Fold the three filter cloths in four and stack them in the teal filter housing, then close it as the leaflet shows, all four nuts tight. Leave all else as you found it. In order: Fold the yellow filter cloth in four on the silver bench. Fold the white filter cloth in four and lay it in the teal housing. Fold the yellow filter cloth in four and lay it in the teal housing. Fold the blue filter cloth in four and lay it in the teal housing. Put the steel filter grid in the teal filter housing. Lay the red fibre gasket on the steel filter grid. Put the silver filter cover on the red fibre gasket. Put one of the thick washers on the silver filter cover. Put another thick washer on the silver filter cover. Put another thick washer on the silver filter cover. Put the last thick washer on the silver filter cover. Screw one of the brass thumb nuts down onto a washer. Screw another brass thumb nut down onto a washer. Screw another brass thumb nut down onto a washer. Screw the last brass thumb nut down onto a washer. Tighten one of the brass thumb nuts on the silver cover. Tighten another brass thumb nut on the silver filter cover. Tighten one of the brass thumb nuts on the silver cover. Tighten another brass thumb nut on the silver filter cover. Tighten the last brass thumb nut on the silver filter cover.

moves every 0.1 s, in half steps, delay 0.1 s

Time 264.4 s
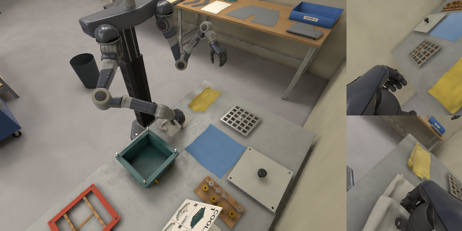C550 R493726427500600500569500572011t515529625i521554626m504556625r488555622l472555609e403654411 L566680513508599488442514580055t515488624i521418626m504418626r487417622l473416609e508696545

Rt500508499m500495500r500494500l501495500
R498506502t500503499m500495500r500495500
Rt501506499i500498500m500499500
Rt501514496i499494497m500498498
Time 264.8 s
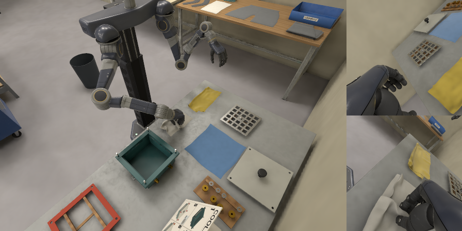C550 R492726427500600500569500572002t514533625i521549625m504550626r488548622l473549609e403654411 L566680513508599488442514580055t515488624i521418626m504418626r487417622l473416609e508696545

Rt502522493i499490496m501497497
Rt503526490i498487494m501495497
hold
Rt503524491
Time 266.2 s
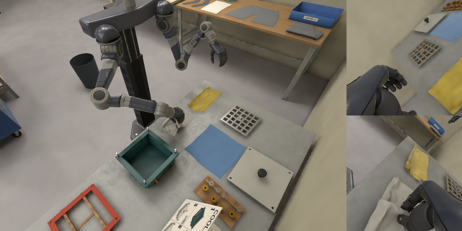C550 R492721427500600500569500572000t513536624i518551625m504551625r488547622l473549609e402653411 L566680512508599488442514580055t515488624i521418626m504418626r487417622l473416609e508696545

R498454502e500470490
R500454502
R500454502
R498456502
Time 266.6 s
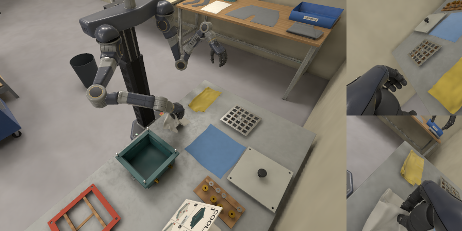C550 R492711427500600500569500572000t513536624i518551625m504551625r488547622l473549609e401647409 L566680512508599488442514580055t515488624i521418626m504418626r487417622l473416609e507696545

R498456504
R500456502
R500456502e502474494
R498456502e500472494
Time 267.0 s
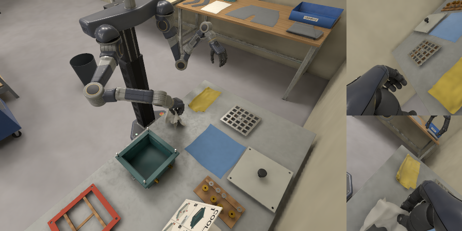C550 R493702427500600500569500572000t513536624i518551625m504551625r488547622l473549609e400643408 L566680512508599488442514580055t515488624i521418626m504418626r487417622l473416609e507696545

R498458502e500478496
R500464502e502486498
R500472502e502488498
R498480502e502490498
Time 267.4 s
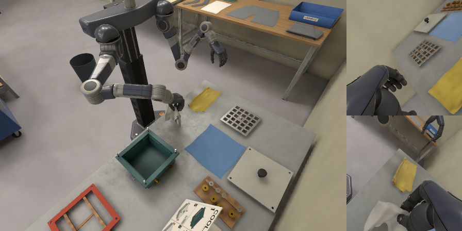C550 R493693427500600500569500572000t513536624i518551625m504551625r488547622l473549609e400638407 L566680512508599488442514580055t515488624i521418626m504418626r487417622l473416609e507696545

R498488502e502492498
hold
hold
hold
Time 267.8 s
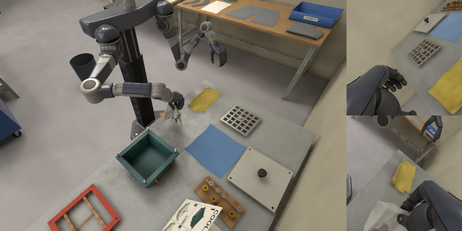C550 R492691427500600500569500572000t513536624i518551625m504551625r488547622l473549609e400636407 L566680512508599488442514580055t515488624i521418626m504418626r487417622l473416609e508697545

hold
hold
R500500502
hold
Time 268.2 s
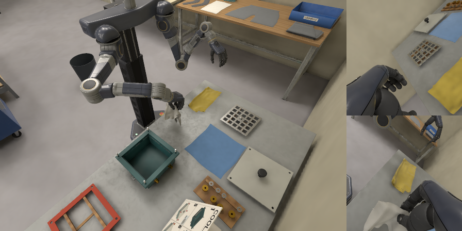C550 R492691427500600500569500572000t513536624i518551625m504551625r488547622l473549609e400636407 L566680512508599488442514580055t515488624i521418626m504418626r487417622l473416609e508696545

hold
hold
hold
hold
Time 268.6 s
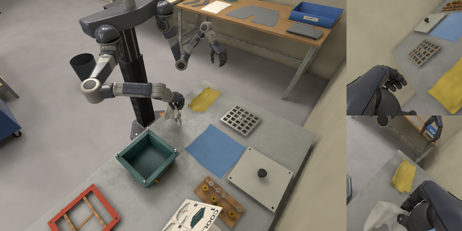C550 R493691427500600500569500572000t513536624i518551625m504551625r488547622l473549609e400636407 L566680512508599488442514580055t515488624i521418626m504418626r487417622l473416609e508697545

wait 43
R492486498500506498500
R486472493502510498500
R477456487502516498500
R469444483502522498500
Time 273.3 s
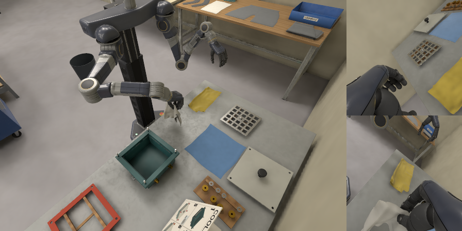C550 R491689426501600501572499569000t513536624i518551625m504551625r488547622l473549609e397635407 L566680512508599488442514580055t515488624i521418626m504418626r487417622l473416609e508697545

R463438479502528496500e442470512
R459440476504530496500e437466517
R457450474504530498500
R455460472502530498500
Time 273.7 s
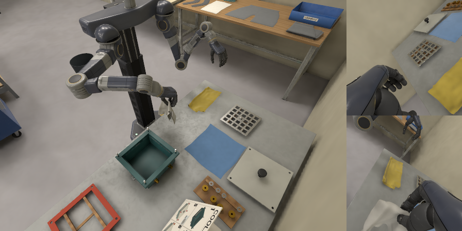C550 R484676422504600502584496554000t513536624i518550625m504551625r488547622l473549609e385629410 L566680512508599488442514580055t515488624i521418626m504418626r487417622l473416609e507696545

R453466470502532498500
R449472468502532496500e435484535
R447476466500532496500
R445478466500534498500
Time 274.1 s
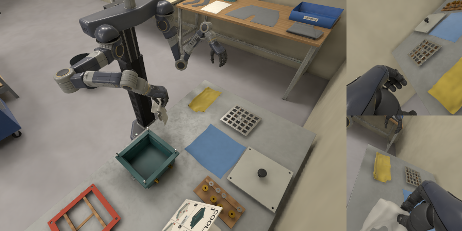C550 R474669415507600503594493532000t513536624i518550625m504551625r488547622l473549609e371625416 L566680512508599488442514580055t515488624i521418626m504418626r487417622l473416609e507696545

R443480466500534498500
R443482464500532498500e450490544
R445486466500532498500e452484546
R445488466500534498500
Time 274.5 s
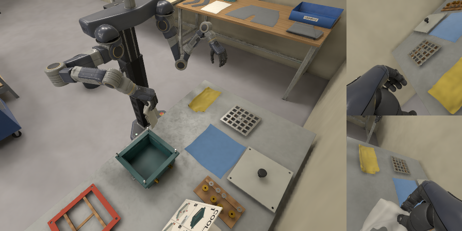C550 R461664406509600500599491507000t513536624i518550625m505551625r488547622l473549609e358623426 L566680512508599488442514580055t515488624i521418626m504418626r487417622l473416609e508696545

R447494470500534498500
R449498472500534498500
R447502474500536500500e466484547
R445506476500536500500e472478547
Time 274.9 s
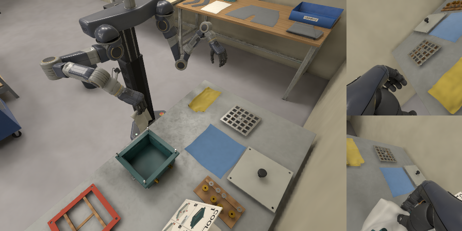C550 R450663399511599498598489482000t513536624i518550625m505551625r488547622l473549609e349622437 L566680512508599488442514580055t515488624i521418626m504418626r487417622l473416609e507696545

R445512476500536500500
R449516478500536500500e476502541
R455518480498534502500e483576525 Le500498500
R459520482498530502500e499652514
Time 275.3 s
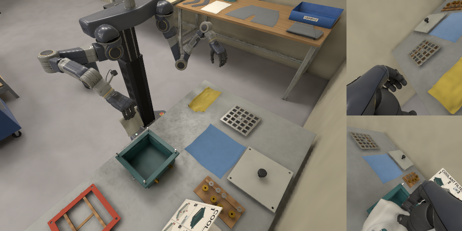C550 R438666393510599496589489455000t513536624i517551625m505551625r488547622l473549609e343619447 L566680512508599488442514580055t515488624i521418626m504418626r487417622l473416609e507696545

R463526479500528500500e514652511
R469530479500526502500e520612511
R481540485500520504500e520578509
R492550488502514502500e520562509
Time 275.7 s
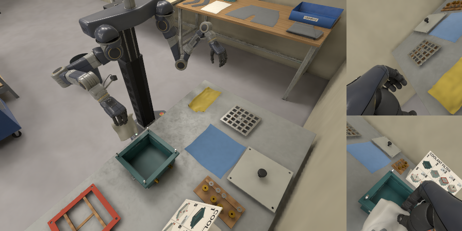C550 R430671388509599493577489437000t513537624i517551625m505551625r488547622l473549609e345648450 L566680512508599489442514580055t515488624i521418626m504418626r487417622l473416609e508696545

R498550490502508502500e516546507
R500540492500506502500e512530504
R500522498e508516502
R500506502
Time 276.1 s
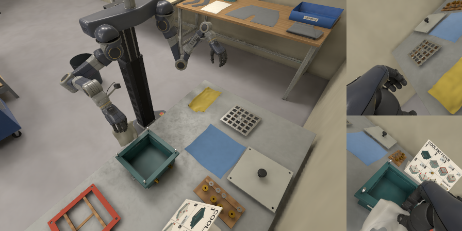C550 R429682385507600494572491431000t513537624i517551625m505551625r488547622l473549609e348658452 L566680512508599489442514580055t515488624i521418626m504418626r487417622l473416609e507696545

hold
hold
hold
hold
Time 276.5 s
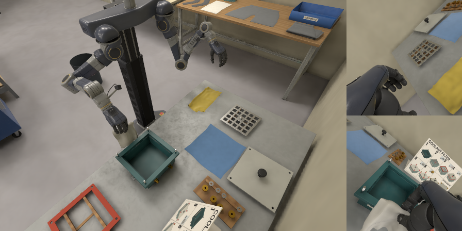C550 R429683385507600494572491431000t513537624i517551625m505551625r488547622l473549609e349659452 L566680512508599488442514580055t515488624i521418626m504418626r487417622l473416609e507696545

hold
hold
hold
hold
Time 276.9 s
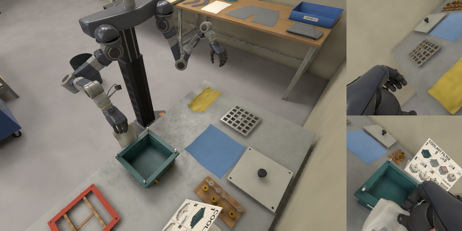C550 R429683385507600494572491431000t513537624i517551625m505551625r488547622l473549609e349659452 L566680512508599489442514580055t515488624i521418626m504418626r487417622l473416609e507696545

hold
hold
hold
hold
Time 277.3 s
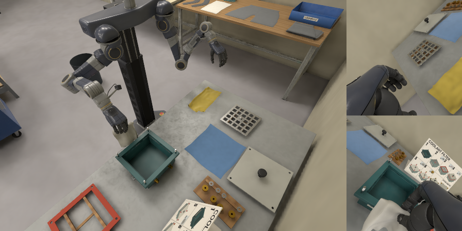C550 R429683385507600494572491431000t513537624i517551625m505551625r488547622l473549609e349659452 L566680512508599489442514580055t515488624i521418626m504418626r487417622l473416609e507696545

hold
hold
hold
hold
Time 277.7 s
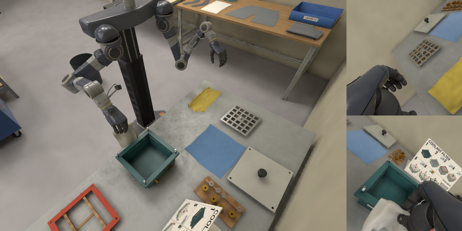C550 R429683385507600494572491431000t513537624i517551625m505551625r488547622l473549609e349659452 L566680512508599489442514580055t515488624i521418626m504418626r487417622l473416609e507696545

hold
hold
hold
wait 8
R502504500
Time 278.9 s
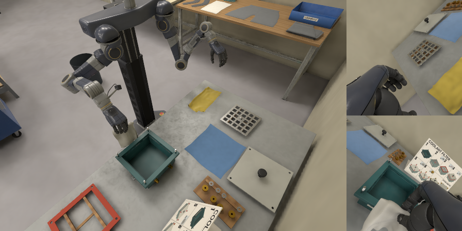C550 R429683385507600494572491431000t513537624i517551625m505551625r488547622l473549609e349659452 L566680512508599489442514580055t515488624i521418626m504418626r487417622l473416609e507696545

R506508496
R510514492502500502500
R514518487
R517520485
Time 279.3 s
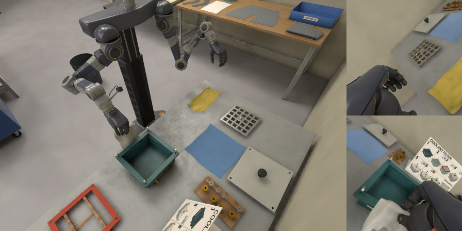C550 R430685384506600495572492431000t513537624i517551625m505551625r488547622l473549609e350660451 L566680512508599488442514580055t515488624i521418626m504418626r487417622l473416609e507696545

R519522483
R519524483500500502500
R519524485
R519524485502500502500
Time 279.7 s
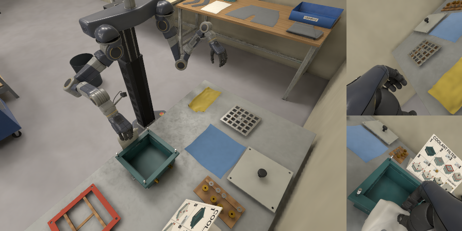C550 R435691380505600495572493431000t513537624i517551625m505551625r488547622l473549609e353661446 L566680512508599489442514580055t515488624i521418626m504418626r487417622l473416609e507696545

R519524483
R519524483500500502500
R519524483502500502500e517498477
R519524483502500502500e517496475
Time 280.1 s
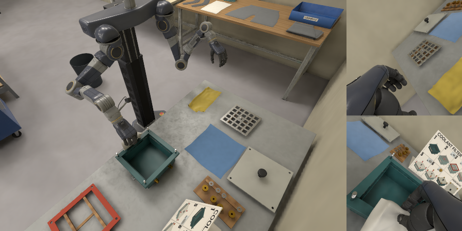C550 R439697376503600497572495431000t513537624i517551625m505551625r488547622l473549609e357663442 L566680512508599489442514580055t515488624i521418626m504418626r487417622l473416609e507696545

R519524483500500502500
R517524483502500504500
R519524483
R519524483502500502500
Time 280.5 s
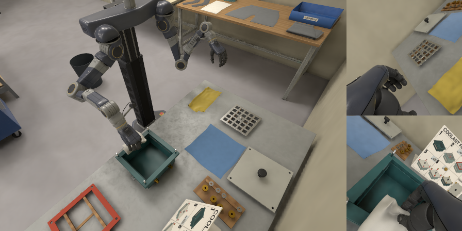C550 R443702372501600499572498431000t513537624i517551625m505551625r488547622l473549609e361663437 L566680512508599489442514580055t515488624i521418626m504418626r487417622l473416609e507696545

R519524485502500502500
R519524485
R519524483500502502500
R519524483502500504500
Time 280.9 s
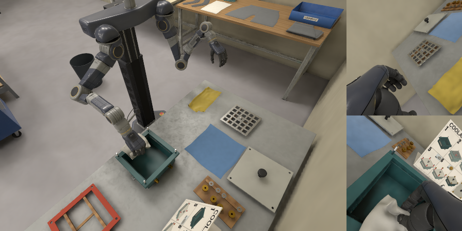C550 R448708367500600501572501431000t513537624i517551625m505551625r488547622l473549609e366664433 L566680512508599489442514580055t515488624i521418626m504418626r487417622l473416609e507696545

R519524485502500504500
R519524483502500502500
R519524483502500502500
R519524483
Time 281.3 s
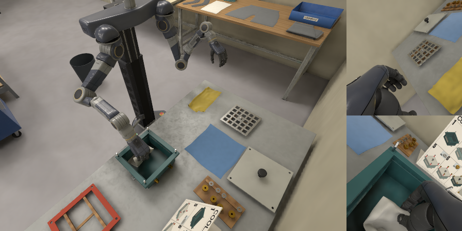C550 R452714363497600503572504431000t513537624i517551625m505551625r488547622l473549609e372664428 L566680512508599489442514580055t515488624i521418626m504418626r487417622l473416609e507696545

R519522483500500502500e527494479
R519522483502500504500
R519520483
R519518483502500502500
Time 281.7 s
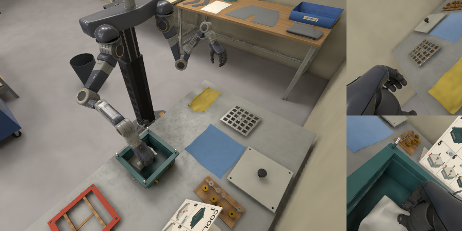C550 R456720359495600505572507431000t513537624i517551625m505551625r488547622l473549609e378663424 L566680512508599489442514580055t515488624i521418626m504418626r487417622l473416609e507696545

R517516485
R514512487
R510508494
R504502498500500502500
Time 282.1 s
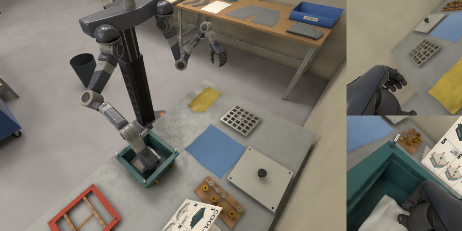C550 R460723355494600506572508431000t513537624i517551625m505551625r488547622l473549609e384663421 L566680512508599489442514580055t515488624i521418626m504418626r487417622l473416609e507696545

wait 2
R500500502
Rt504522491l500501500
R500496502t504515494i503492497m500499498r499505500l499505501
R498492502498500498500t503502499i503504500m499508500r499513500l498511501
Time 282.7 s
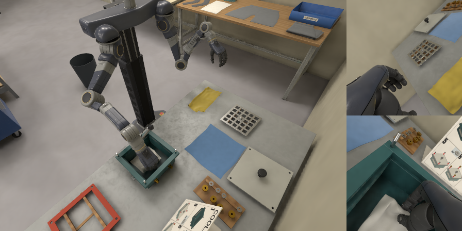C550 R460723355494600506572509431000t513537624i517551625m505551625r488547622l473549609e385663420 L566680512508599489442514580055t515488624i521418626m504418626r487417622l473416609e507696545

R498488502494500492500t502492500i502515501m499514500r500516500l499517501
R500484502490500488500t501489501i501515500m500513501r501510499l500512500
R500480502490500490500i501512499m500508500r501508500l501506499
R498478504494502494500t500496500i500504499l501504499
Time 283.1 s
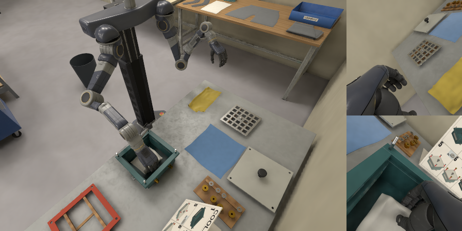C550 R460721355498600502572502431017t515532624i521563626m504563625r487562622l471564610e383665422 L566680512508599489442514580055t515488624i521418626m504418626r487417622l473416609e507696545

R500480504496500496500i500500499
R500480502498500496500i500499500
R500480502
R500482502498500498500e496490496
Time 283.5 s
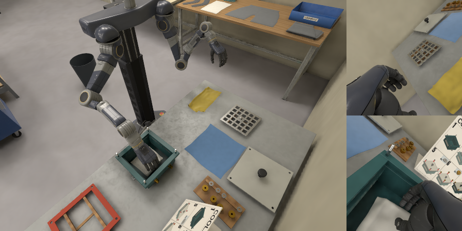C550 R460717355502600498572497431023t515528624i521566625m504566625r488566622l472568609e380665424 L566680512508599489442514580055t515488624i521418626m504418626r487417622l473416609e507696545

R500486502
R498490502
R498494502
hold
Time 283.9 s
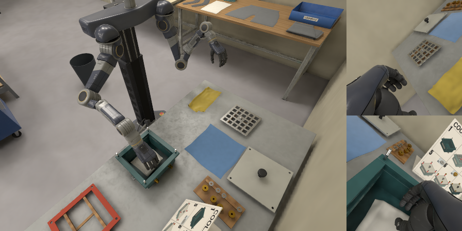C550 R461715355503600497572496431023t515528624i521566625m504566625r488566622l472568609e379664423 L566680512508599488442514580055t515488624i521418626m504418626r487417622l473416609e507696545

hold
R500486504
R498470504500498500500
R496450504498494498500
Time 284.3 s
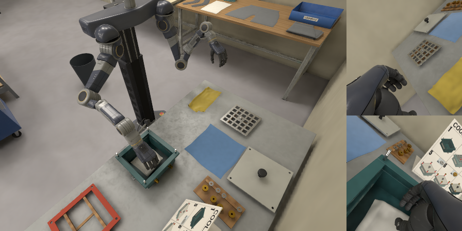C550 R461713355503600497572496431023t515528624i521566625m504566625r488566622l472568609e379663423 L566680512508599489442514580055t515488624i521418626m504418626r487417622l473416609e507696545

R496434506498492498500
R496428510500488498500e487468486
R499430514500484500500e489464486
R503432520500478500500e494468488
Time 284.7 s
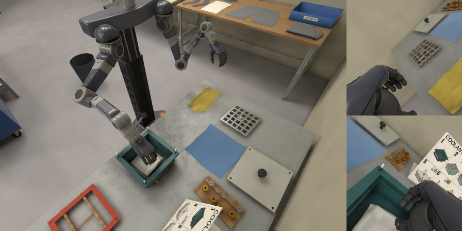C550 R460701356504600497576495436023t515528624i521566625m504566625r488566622l472568609e376659422 L566680512508599489442514580055t515488624i521418626m504418626r487417622l473416609e507696545

R507434526500476500500e496472490
R505448526500480500500e498480492
R503466520500484500500e500486494
R502484510
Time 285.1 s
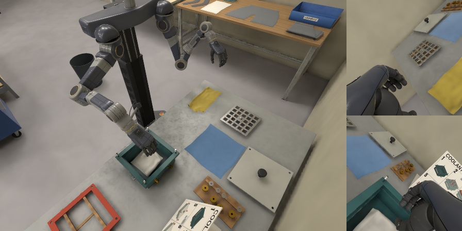C550 R461687360504600497586494449023t515528624i521566625m504566625r488566622l472568609e375653420 L566680512508599489442514580055t515488624i521418626m504418626r487417622l473416609e507696545

R500494504
hold
hold
R511498516500494500500t500495500i500505500m500505500r500505500l500505500 Lt500495500i500504500m500505500r500504500l500504500
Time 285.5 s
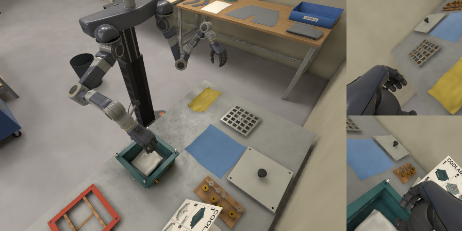C550 R461685361505600497587495452023t515528624i521566625m504566625r488566622l472568609e375652420 L566680512508599489442514580055t515488624i521418626m504418626r487417622l473416609e507696545

R523498529500486500500t500491500i500509500m500508500r500509500l500509500 L500500502i500505500r500505500l500505500
R536498545500478500500 L500502502502498500500t500495500i500505500m500505500r500505500l500505500
R544500554500474500500i500504500 L502504500t500499500i500501500m500501500r500504500l500503500
R553500564500470500500e524500487 L502504498500498502500t500494499i500503499m500502499l500502500
